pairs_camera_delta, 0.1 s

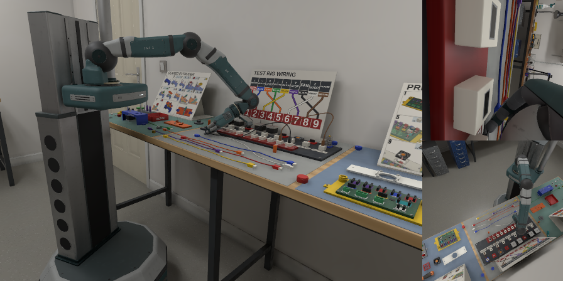R -12 -39 1180, -68 49 55, -51 22 -83, 9, tips 15 29 124, 16 64 125, 6 43 74. Base. Camera 297, 3 -96 -27

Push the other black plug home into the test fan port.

position x=+0 y=+2 z=+0 rotation rx=+0.0 ry=+0.2 rz=-0.2 grip=-1 thumb thumb_x=+1 thumb_y=+1 thumb_z=+0 index index_x=+0 index_y=+0 index_z=+0 middle middle_x=+0 middle_y=+0 middle_z=+0 | base forward=+0 left=+0 turn_left=+0.0
